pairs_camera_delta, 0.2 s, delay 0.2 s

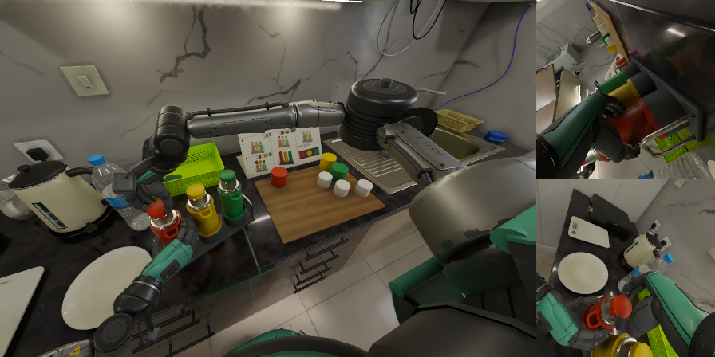R -260 65 417, -2 74 67, -99 -13 11, 39, tips 15 19 124, 24 73 126, 6 73 125, -10 40 58, -21 40 53. L -258 154 489, -49 -45 75, -87 32 -38, 61, tips 16 -9 124, 21 -84 125, 4 -85 126, -12 -85 122, -27 -84 109. Base. Head -23 40. Camera 552, 1 -74 -67

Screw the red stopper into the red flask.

R: position x=-1 y=+1 z=+1 rotation rx=-1.0 ry=+35.9 rz=+32.5 grip=-15 thumb thumb_x=+2 thumb_y=+19 thumb_z=-4 index index_x=-2 index_y=-11 index_z=-3 middle middle_x=+0 middle_y=-9 middle_z=-3 ring ring_x=-1 ring_y=+1 ring_z=-1 little little_x=+0 little_y=+1 little_z=-2 | L: position x=+0 y=+0 z=+1 rotation rx=+0.1 ry=+0.1 rz=-0.2 grip=-15 thumb thumb_x=+1 thumb_y=-30 thumb_z=-5 index index_x=-1 index_y=+16 index_z=-2 middle middle_x=-1 middle_y=+8 middle_z=-1 ring ring_x=+1 ring_y=+5 ring_z=+0 little little_x=+0 little_y=+2 little_z=+0 | base forward=+0 left=+0 turn_left=+0.0
